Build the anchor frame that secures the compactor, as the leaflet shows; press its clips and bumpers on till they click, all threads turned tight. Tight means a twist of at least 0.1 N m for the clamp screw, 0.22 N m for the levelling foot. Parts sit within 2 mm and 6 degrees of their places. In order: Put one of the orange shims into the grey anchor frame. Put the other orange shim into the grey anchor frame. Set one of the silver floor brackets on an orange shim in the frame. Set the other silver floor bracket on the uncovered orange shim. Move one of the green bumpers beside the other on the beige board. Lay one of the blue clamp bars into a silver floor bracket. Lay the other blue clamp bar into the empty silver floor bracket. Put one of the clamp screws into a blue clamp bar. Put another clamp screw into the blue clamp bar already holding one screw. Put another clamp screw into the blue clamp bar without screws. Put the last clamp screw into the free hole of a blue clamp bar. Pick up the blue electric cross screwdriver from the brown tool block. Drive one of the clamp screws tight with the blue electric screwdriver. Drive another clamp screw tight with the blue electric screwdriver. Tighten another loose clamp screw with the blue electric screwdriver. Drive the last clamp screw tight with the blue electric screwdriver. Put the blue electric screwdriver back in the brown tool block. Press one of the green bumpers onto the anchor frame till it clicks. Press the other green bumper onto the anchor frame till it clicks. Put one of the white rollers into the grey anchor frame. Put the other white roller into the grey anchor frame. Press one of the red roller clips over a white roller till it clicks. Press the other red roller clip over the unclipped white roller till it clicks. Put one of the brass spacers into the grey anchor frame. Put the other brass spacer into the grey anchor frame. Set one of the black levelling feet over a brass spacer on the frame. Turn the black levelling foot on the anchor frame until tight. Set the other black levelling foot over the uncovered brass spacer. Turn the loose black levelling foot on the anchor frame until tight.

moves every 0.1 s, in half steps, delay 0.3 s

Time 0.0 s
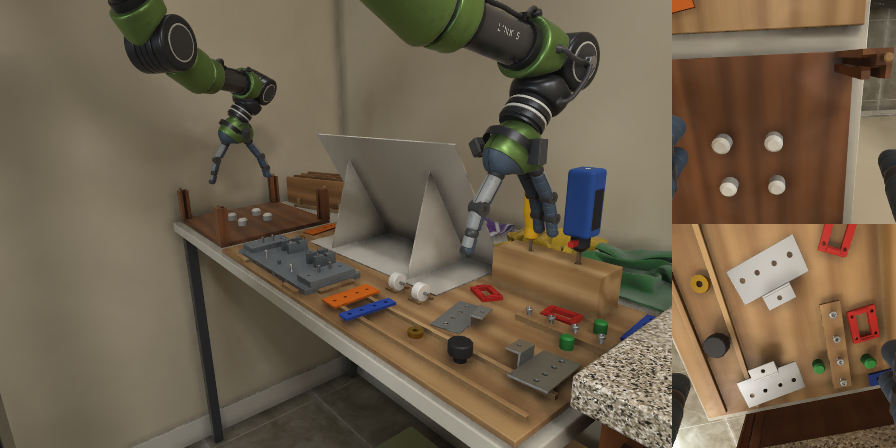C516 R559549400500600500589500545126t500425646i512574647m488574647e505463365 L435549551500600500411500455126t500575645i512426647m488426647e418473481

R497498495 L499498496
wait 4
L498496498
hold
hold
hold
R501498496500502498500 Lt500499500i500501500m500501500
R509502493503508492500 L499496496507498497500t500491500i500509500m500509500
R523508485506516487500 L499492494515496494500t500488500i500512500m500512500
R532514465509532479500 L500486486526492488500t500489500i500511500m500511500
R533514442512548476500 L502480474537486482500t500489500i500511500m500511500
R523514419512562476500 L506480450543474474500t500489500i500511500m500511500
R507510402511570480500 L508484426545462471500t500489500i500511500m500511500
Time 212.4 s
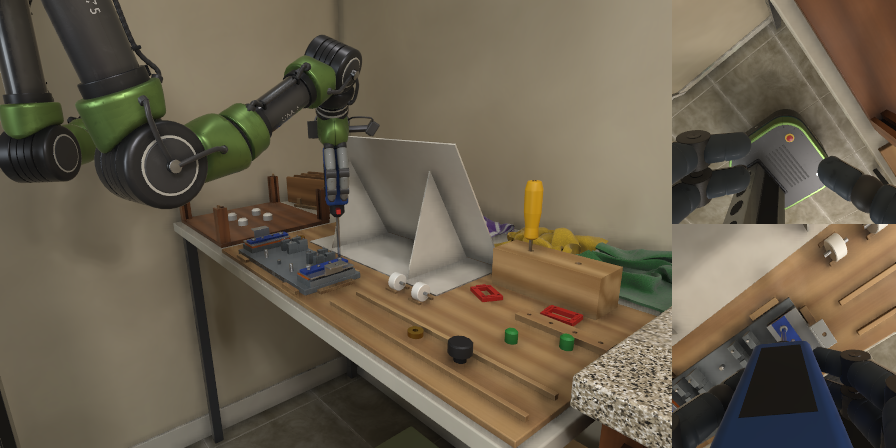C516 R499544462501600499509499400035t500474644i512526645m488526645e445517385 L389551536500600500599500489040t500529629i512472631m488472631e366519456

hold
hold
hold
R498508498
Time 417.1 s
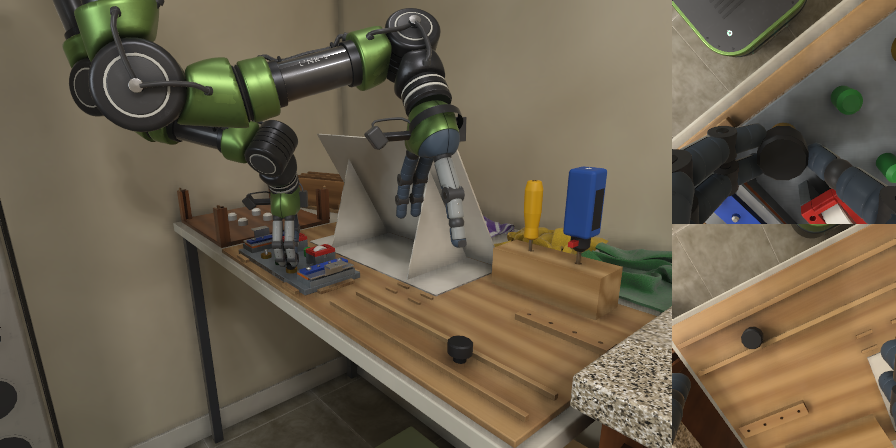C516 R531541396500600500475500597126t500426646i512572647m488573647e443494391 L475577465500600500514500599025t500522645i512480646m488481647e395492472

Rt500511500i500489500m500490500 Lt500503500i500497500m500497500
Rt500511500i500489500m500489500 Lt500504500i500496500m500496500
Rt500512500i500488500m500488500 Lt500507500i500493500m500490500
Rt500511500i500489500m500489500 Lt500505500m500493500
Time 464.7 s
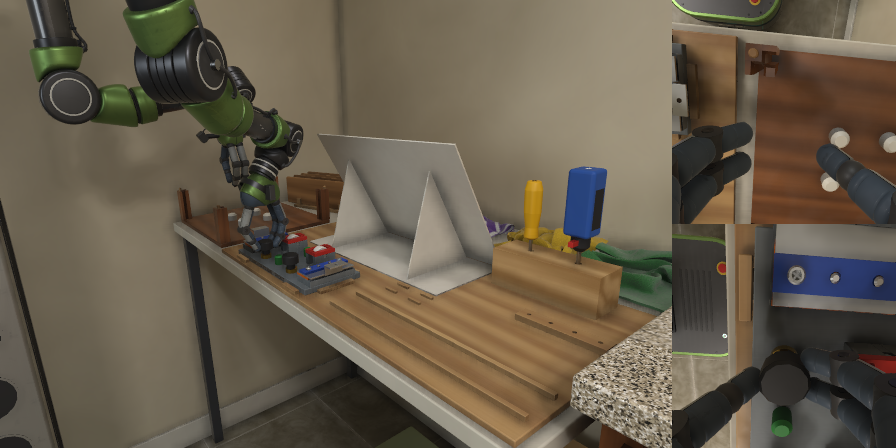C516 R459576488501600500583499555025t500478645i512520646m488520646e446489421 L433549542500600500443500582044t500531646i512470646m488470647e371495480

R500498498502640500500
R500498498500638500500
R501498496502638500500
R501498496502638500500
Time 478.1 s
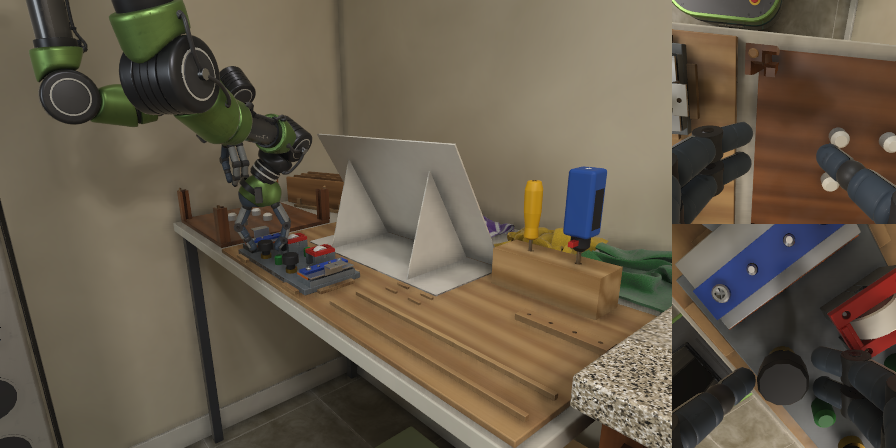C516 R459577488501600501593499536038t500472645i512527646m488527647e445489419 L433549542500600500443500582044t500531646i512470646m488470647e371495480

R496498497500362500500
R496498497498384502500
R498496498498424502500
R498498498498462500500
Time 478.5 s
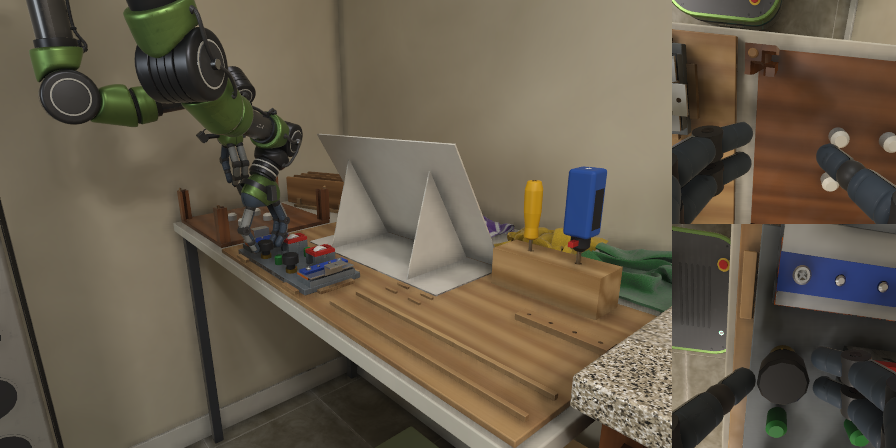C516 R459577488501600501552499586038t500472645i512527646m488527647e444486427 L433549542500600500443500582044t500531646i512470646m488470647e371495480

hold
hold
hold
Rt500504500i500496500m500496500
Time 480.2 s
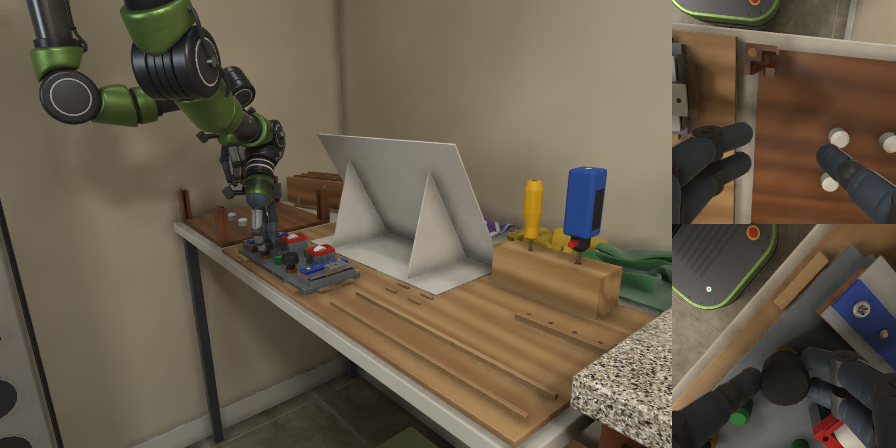C516 R458576488500600500512500599026t500477645i512520646m488520646e443486428 L433549542500600500443500582044t500531646i512470646m488470647e371495480

R500498498500622500500
R500498498500614500500t500512496i500492498m500490497
R500498498500598502500t500514495i500491497m500488496
R500498498500584500500t500516495i500489497m500487496
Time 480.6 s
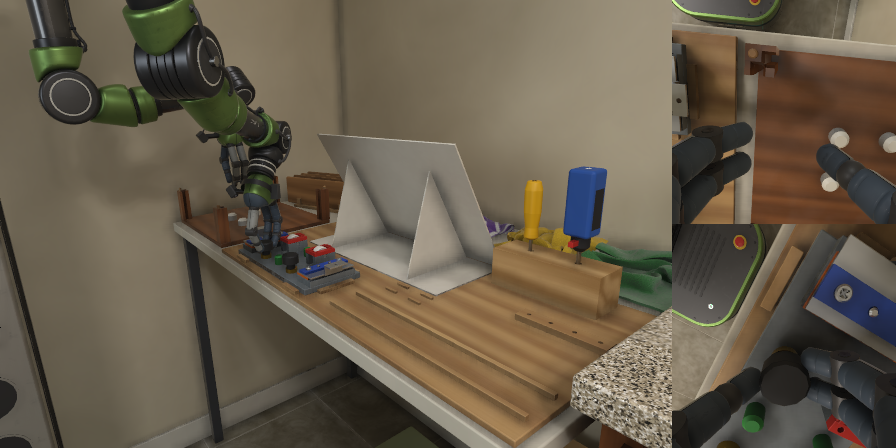C516 R458577488500600500549500587026t500477645i512520646m488520646e445486426 L433549542500600500443500582044t500531646i512470646m488470647e371495480

R500498498502578500500
R500498498502576500500
R500498498502570500500
R500498498500552500500
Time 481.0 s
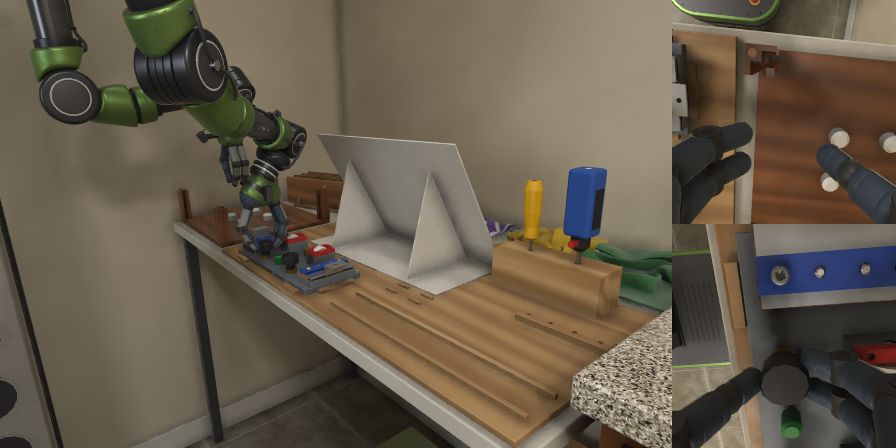C516 R458577488500600499587500550025t500478645i512519646m488520646e446488421 L433549542500600500443500582044t500531646i512470646m488470647e371495480

hold
hold
hold
hold
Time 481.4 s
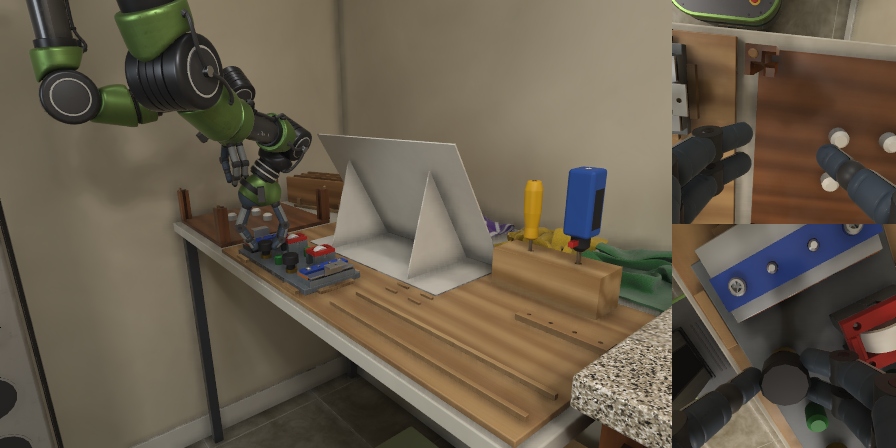C516 R458577488500600500598500518025t500478645i512519646m488520646e445490416 L433549542500600500443500582044t500531646i512470646m488470647e371495480

hold
R501498496502518500500
R501498496502534500500
R501498496500548500500
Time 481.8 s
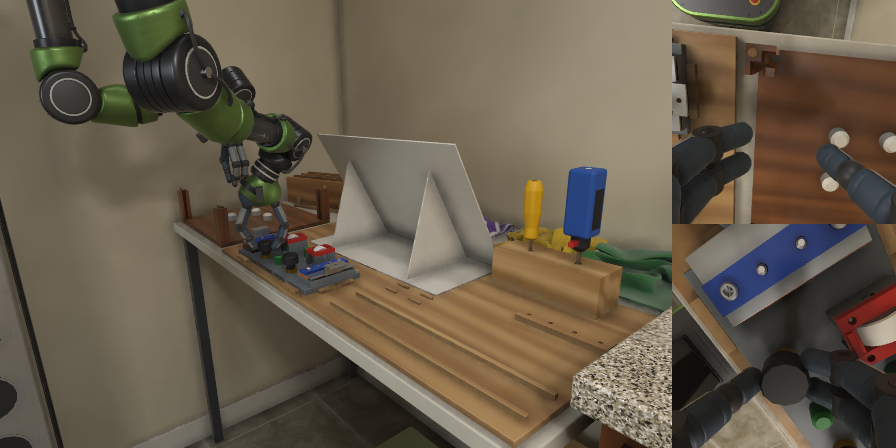C516 R458577488500600500599500515025t500478645i512519646m488520646e445490416 L433549542500600500443500582044t500531646i512470646m488470647e371495480

R500498498500552500500
R498498498500554500500
R498498498500552500500
R498498498502538500500
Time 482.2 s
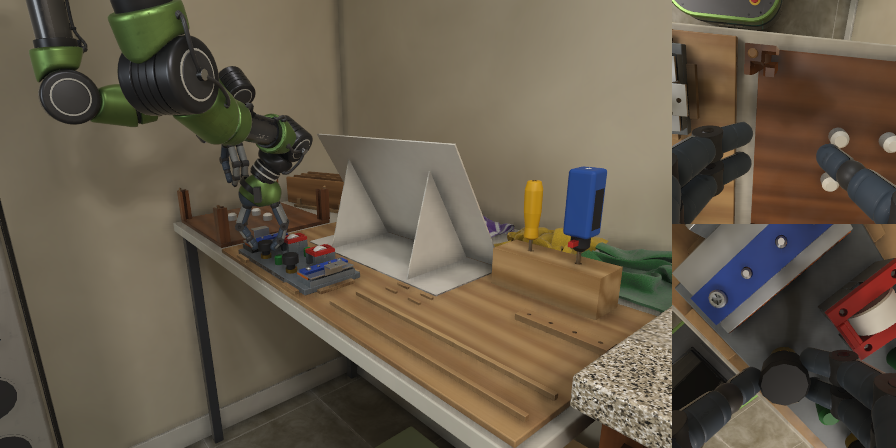C516 R458576488500600500600500495025t500478645i512519646m488520646e444491412 L433549542500600500443500582044t500531646i512470646m488470647e371495480

hold
R499498496500510500500
hold
hold
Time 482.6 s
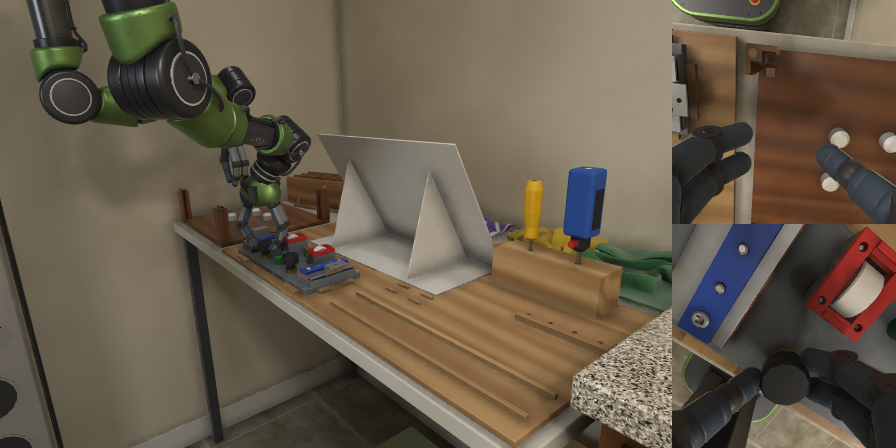C516 R459576488500600500596500473025t500478645i512519646m488520647e442492408 L433549542500600500443500582044t500531646i512470646m488470647e371495480

hold
Rt500508498i500495498m500493498
Rt500499500i500499500m500499500
Rt500499500i500502500m500501500
R499500496t500498500i500503500m500503500
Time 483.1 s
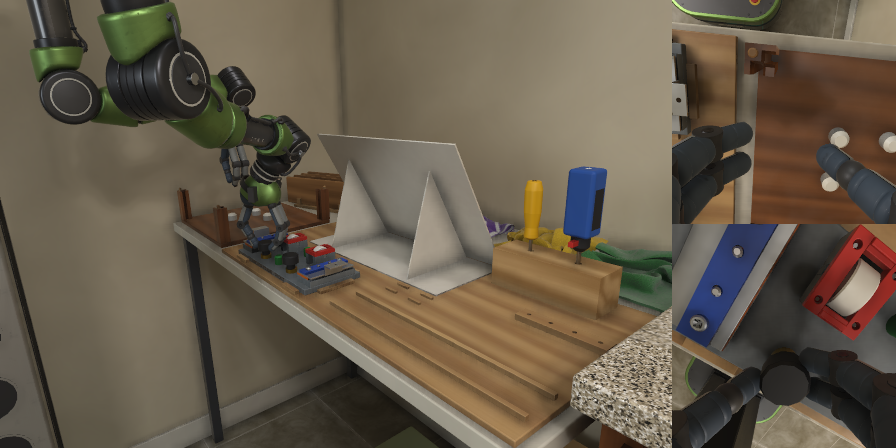C516 R459576488500600500596500472025t500478645i512519646m488520647e442493408 L433549542500600500443500582044t500531646i512470646m488470647e371495480

Rt500497500i500504500m500504500
Rt500493500i500509500m500508500
Rt500493500
Rt500496500
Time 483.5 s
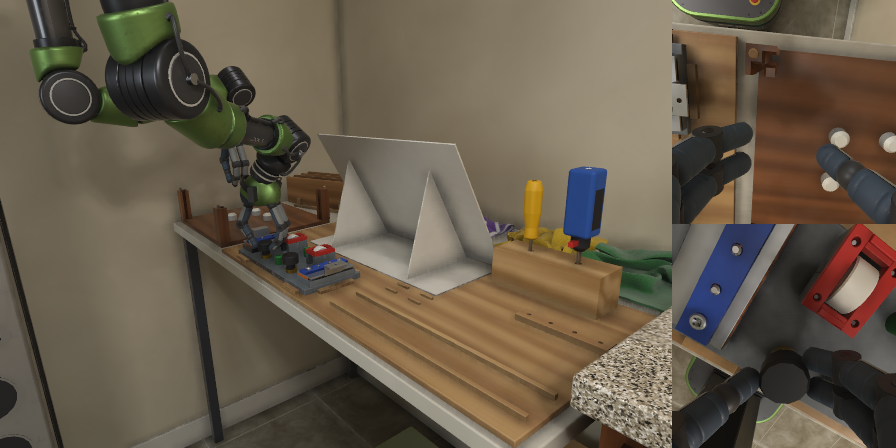C516 R458576488500600500596500472031t500475645i512522647m488523647e442493408 L433549542500600500443500582044t500531646i512470646m488470647e371495480

Rt500499500
hold
R498484498
R498460498
R499442496502486500500
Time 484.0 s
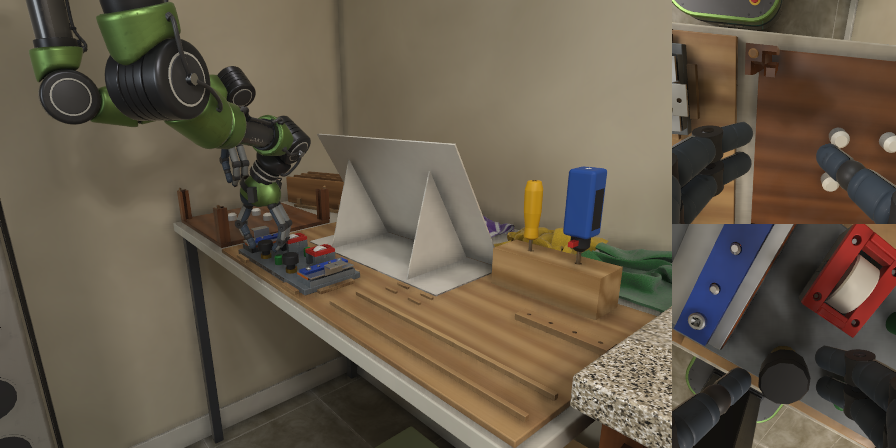C516 R458577488500600500596500472044t500469645i512530647m488530647e442493408 L433549542500600500443500582044t500531646i512470646m488470647e371495480

R499440492504458499500
R500448486509434495500
R499458480514418490500
R500464476521414483500
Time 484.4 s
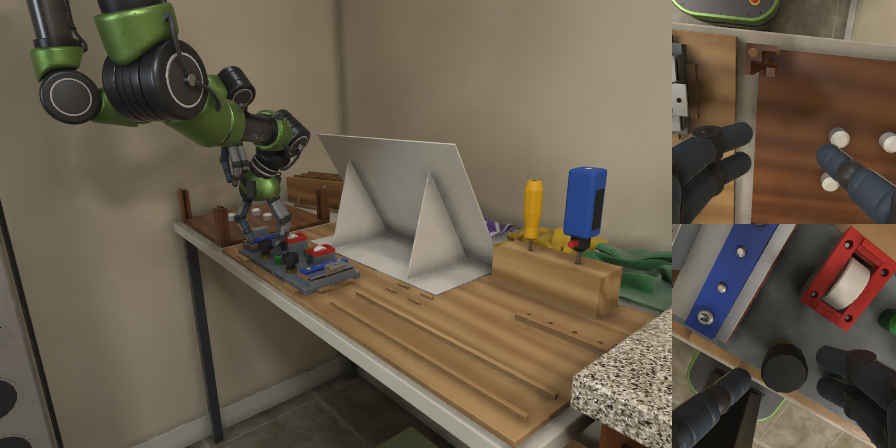C516 R458571488500600500597500474044t500469645i512530647m488530647e442493406 L433549542500600500443500582044t500531646i512470646m488470647e371495480

R498470471526414478500
R497474469531416472500
R497476469531418468500
R499476469528418466500
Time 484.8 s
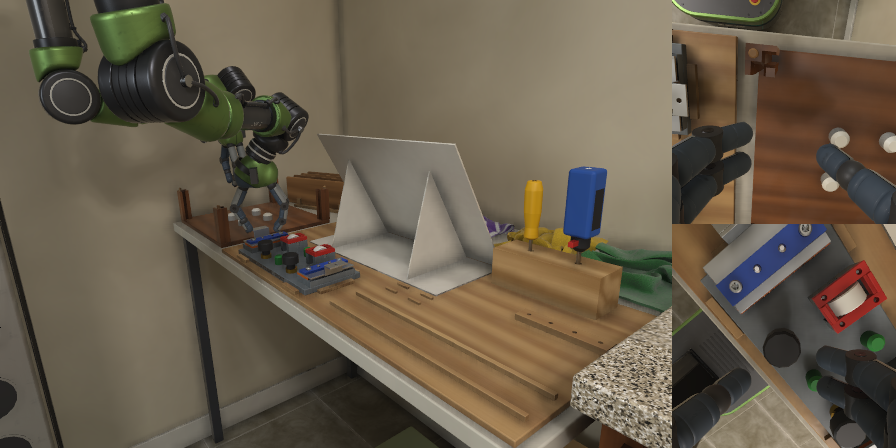C516 R459564485504599510598494516044t500469645i512530647m488530647e440494403 L433549542500600500443500582044t500531646i512470646m488470647e371495480

R501476470519418467500
R500476472511416467500
R500476474503414468500
R500476474497412469500
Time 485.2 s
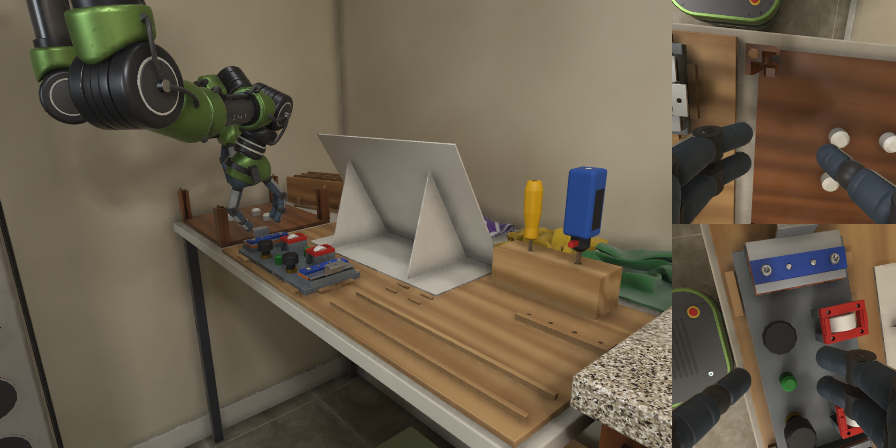C516 R459560481512595529579473555044t500469645i512530647m488530647e435495393 L433549542500600500443500582044t500531646i512470646m488470647e371495480

R500474474493412468500
R500474472491412468500
R498474471491412468500
R500476472489412470500
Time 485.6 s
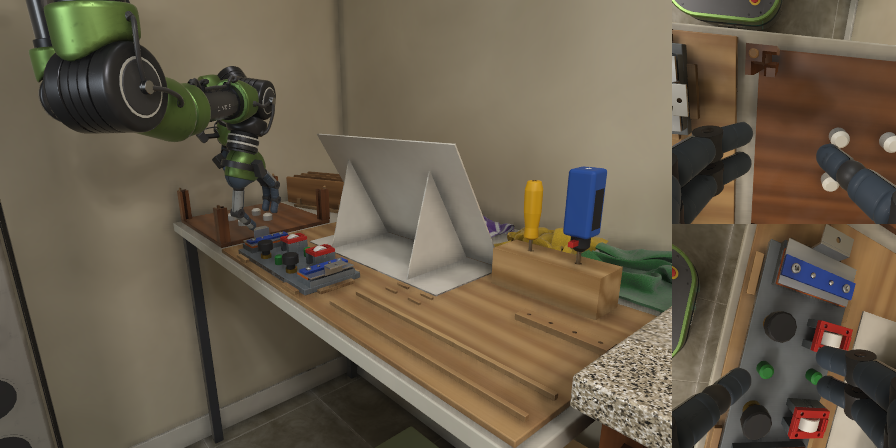C516 R459557477512592538541461583044t500469645i512530647m488530647e434495388 L433549542500600500443500582044t500531646i512470646m488470647e371495480

R500476472486412472500
R500476474480414475500
R500476474471416479500
R502474476464418482500
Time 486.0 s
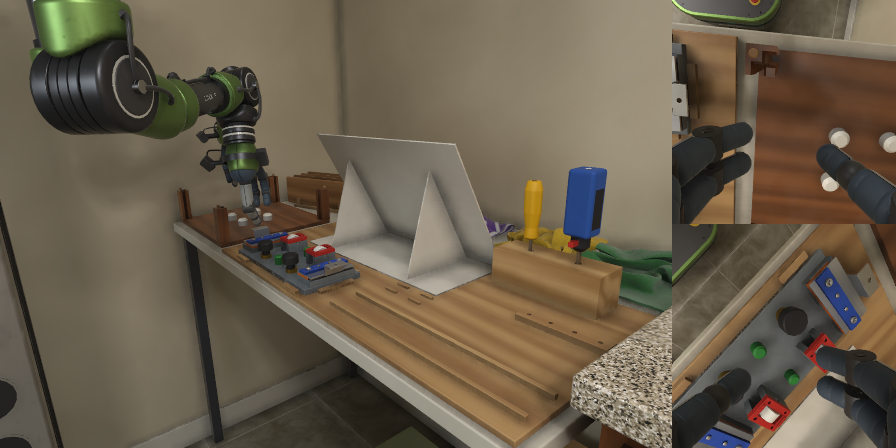C516 R459553473509592538491463592044t500469645i512530647m488530647e433495384 L433549542500600500443500582044t500531646i512470646m488470647e371495480

R502474476459418488500
R502476474459416490500
R500478472459416493500
R500482472464420494500
